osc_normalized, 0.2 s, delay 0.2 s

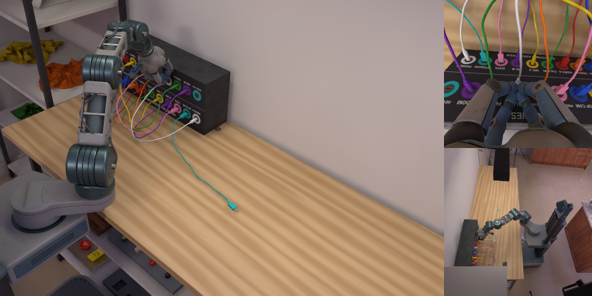R 710 153 186, 48 3 -88, 58 74 34, 2, tips 0 -14 158, 12 0 160, 0 8 158, -11 0 158. Base. Camera -324 -940 1026, 63 48 -62, 64 -77 5

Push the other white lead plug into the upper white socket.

[0.008, 0.000, 0.000, 0.006, -0.054, 0.003, 1.00, 0.000, 0.017, -0.008, -0.025, 0.000, -0.018, 0.000, -0.022, -0.017, 0.024, 0.000, -0.016, 0.000, 0.000, 0.000]
